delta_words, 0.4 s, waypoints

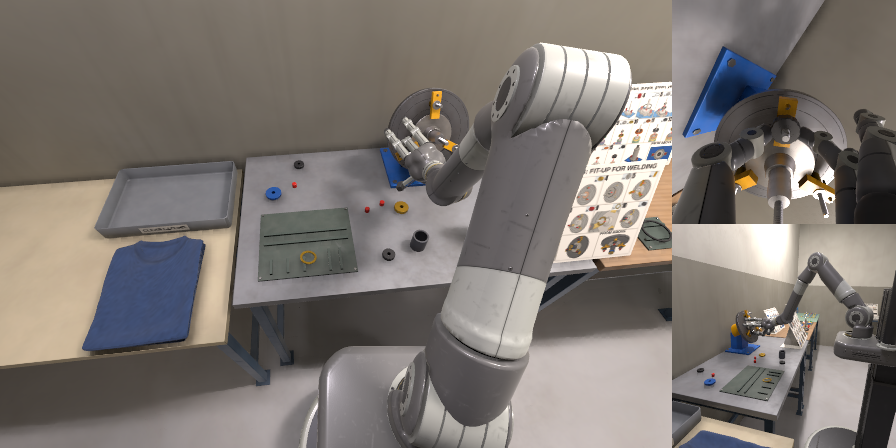R 240 647 750, -10 42 90, -57 -76 30, 31, tips 0 -26 175, 30 99 175, 0 28 177, -30 99 175. Base. Head 0 54. Camera 1693, 0 81 59, 100 0 0

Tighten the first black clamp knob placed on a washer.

R right 0 tipaway 0 close 15t500522491i500500500m500466485r500500500 B500500500
